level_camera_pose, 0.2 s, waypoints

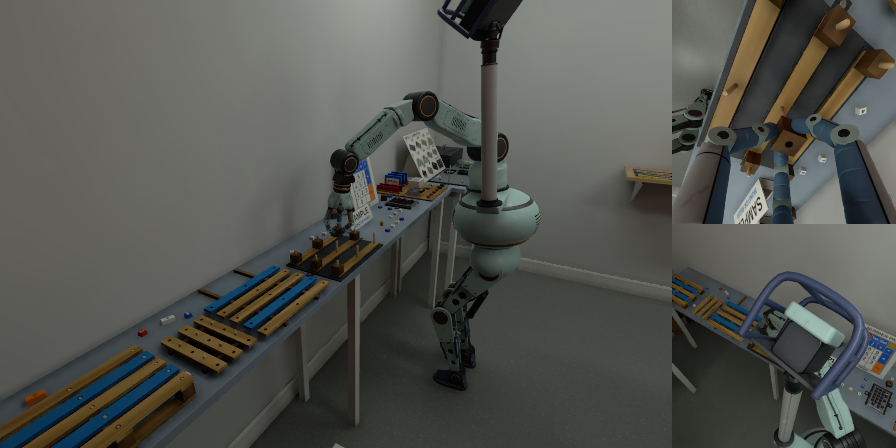R -3 531 1287, -10 99 3, -85 -11 52, 23, tips 0 -16 143, 20 7 145, -20 7 145. Base. Camera 1433, -1 37 93, 100 2 0
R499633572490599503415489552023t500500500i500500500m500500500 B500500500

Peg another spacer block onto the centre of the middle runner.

R499633572490599503415490552008t500503499i485496493m515497494
